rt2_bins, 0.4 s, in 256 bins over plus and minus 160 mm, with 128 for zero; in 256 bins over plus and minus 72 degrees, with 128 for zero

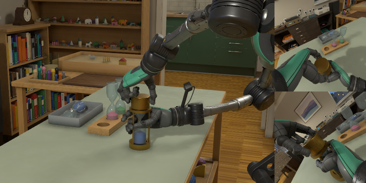R 521 -114 85, 63 76 -16, 77 -63 10, 17, tips 14 31 122, 21 79 126, 3 47 125, -13 62 121, -28 66 109. L 499 -137 156, -16 -33 -93, -91 41 1, 62, tips 15 -8 124, 24 -85 126, 6 -85 125, -10 -40 63, -22 -40 56. Base. Camera 522 1044 477, -1 -97 -24, -100 1 1

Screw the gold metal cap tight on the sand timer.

0 137 116 129 128 128 71 247 128 128 128 128 128 128 128 127 128 128 127 128 128 128 128 128 128 129 127 127 188 90 128 128 128 128 128 128 128 128 128 128 128 129 128 128 129 128 128 128
